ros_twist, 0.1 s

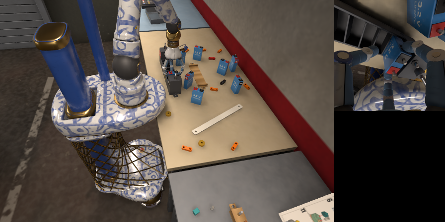R 301 191 944, 0 -17 -98, -4 -98 17, 53, tips 0 -30 145, 34 15 146, -34 15 147. Base. Camera 80 -659 1607, 15 64 -75, 98 -19 3

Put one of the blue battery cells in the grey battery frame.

twist: {linear: {x: 0.000, y: 0.000, z: 0.000}, angular: {x: 0.00, y: 0.00, z: 0.00}}
gripper: {position: 0.059}
thumb: {thumb_x: 0.000, thumb_y: -0.070, thumb_z: 0.000}
index: {index_x: 0.071, index_y: 0.039, index_z: 0.010}
middle: {middle_x: -0.070, middle_y: 0.040, middle_z: 0.010}
cmd_vel: {linear: {x: 0.000, y: 0.000}, angular: {z: 0.00}}
